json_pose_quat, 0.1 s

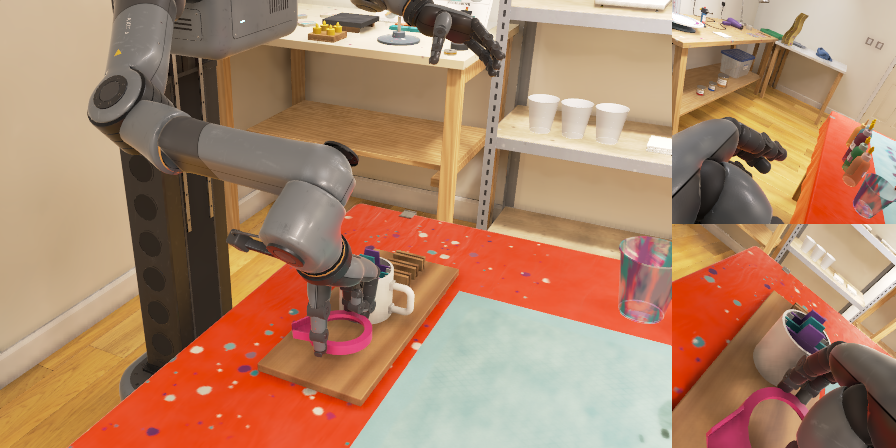R 509 -454 57, 0 2 -100, 7 100 2, 76, tips 16 2 125, 28 93 125, 6 95 125, -13 42 57. L 482 107 282, 47 -69 -56, -81 -58 4, 96, tips 17 13 122, 29 -106 123, 6 -107 125, -18 -107 121. Base. Camera 853 -1152 587, -40 80 -44, 89 45 1
{"right": {"position": [0.509, -0.454, 0.057], "rotation": [0.002, 0.038, 0.999, 0.008], "gripper": 0.076, "thumb": [0.016, 0.002, 0.125], "index": [0.028, 0.093, 0.125], "middle": [0.006, 0.095, 0.125], "ring": [-0.013, 0.042, 0.057]}, "left": {"position": [0.482, 0.107, 0.282], "rotation": [0.229, 0.789, -0.396, 0.410], "gripper": 0.096, "thumb": [0.017, 0.013, 0.122], "index": [0.029, -0.106, 0.123], "middle": [0.006, -0.107, 0.125], "ring": [-0.018, -0.107, 0.121]}, "base": [0.000, 0.000, 0.000]}

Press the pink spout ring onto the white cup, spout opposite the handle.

{"right": {"position": [0.508, -0.453, 0.101], "rotation": [0.004, 0.098, 0.995, 0.013], "gripper": 0.061, "thumb": [0.018, 0.023, 0.125], "index": [0.027, 0.081, 0.126], "middle": [0.006, 0.084, 0.125], "ring": [-0.013, 0.041, 0.057]}, "left": {"position": [0.482, 0.107, 0.283]}, "base": [0.000, 0.000, -0.001]}
